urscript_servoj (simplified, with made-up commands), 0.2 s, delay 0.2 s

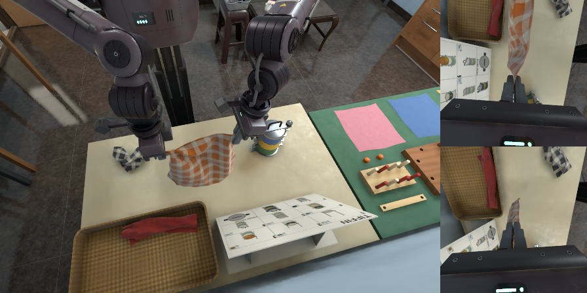R joints 124 7 -130 83 -59 38 -106, 543 -52 351, 0 0 -100, -100 0 0, 3. L joints 110 39 -109 89 -72 25 53, 543 156 350, 1 -26 -97, -100 -1 0, 2. Torso joints 846. Base. Camera 838 35 844, -49 13 -86, 24 97 1
right: servoj([2.1691, 0.1278, -2.2667, 1.4503, -1.0319, 0.6551, -1.8497])
right: rq_move(249)
left: servoj([1.9267, 0.6887, -1.8991, 1.5608, -1.2579, 0.4321, 0.9229])
left: rq_move(250)
set_torso([0.846])
set_base([0.000, 0.000, 0.0000])

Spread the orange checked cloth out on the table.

right: servoj([2.0231, 0.1585, -2.2440, 1.3711, -1.0633, 0.5446, -1.9409])
right: rq_move(255)
left: servoj([1.8395, 0.5910, -1.9422, 1.4543, -1.1975, 0.3876, 0.8986])
left: rq_move(255)
